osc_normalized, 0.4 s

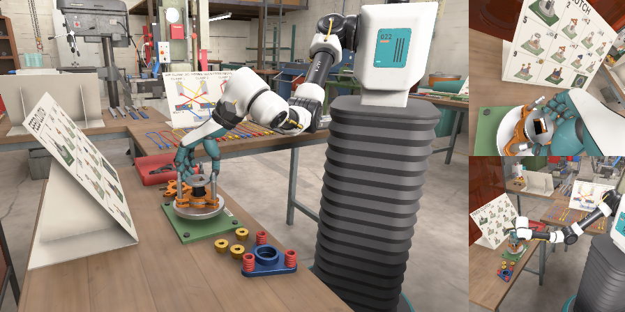R 577 -375 103, 0 0 -100, 24 -97 0, 49, tips 15 15 124, 22 81 126, 4 76 125, -12 72 122, -28 74 109. Base. Camera 1135 -44 373, -87 -38 -33, -40 92 1

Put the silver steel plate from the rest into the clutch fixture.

[-0.003, 0.002, -0.039, -0.009, -0.027, -0.029, 0.29, 0.000, 0.000, 0.000, 0.000, 0.000, 0.000, 0.000, 0.000, 0.000, 0.000, 0.000, 0.000, 0.000, 0.000, 0.000, 0.000, 0.000, 0.000]
